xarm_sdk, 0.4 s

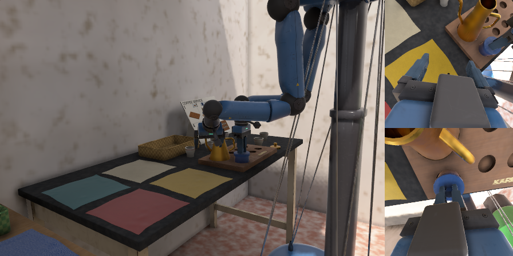R 310 102 877, 0 0 -100, 0 -100 0, 18. L 363 305 945, 45 -50 -74, -75 -67 0, 94. Base. Camera -350 1354 1255, 59 -78 -18, -80 -60 -3
right.set_servo_cartesian([309.5, 101.8, 877.2, 179.8, 0.0, -0.1])
right.set_gripper_position(162)
left.set_servo_cartesian([363.4, 305.0, 945.4, -179.9, -42.2, -48.3])
left.set_gripper_position(850)
base.move(0.0, 0.0, 0.0)

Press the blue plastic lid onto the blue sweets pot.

right.set_servo_cartesian([309.6, 101.9, 877.0, 179.8, 0.0, 0.0])
right.set_gripper_position(452)
left.set_servo_cartesian([363.5, 305.1, 945.3, -179.9, -42.2, -48.3])
base.move(-0.1, 0.0, 0.0)
